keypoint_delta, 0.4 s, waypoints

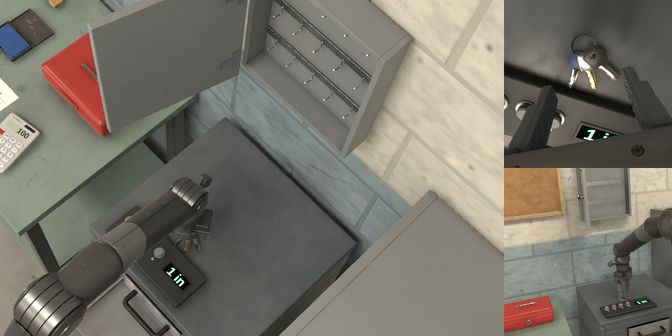R -19 1753 643, 0 100 1, 99 0 -16, 67. Camera 1804, 7 90 42, 100 -8 0

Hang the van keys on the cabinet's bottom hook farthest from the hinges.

R502505504504501498495501501
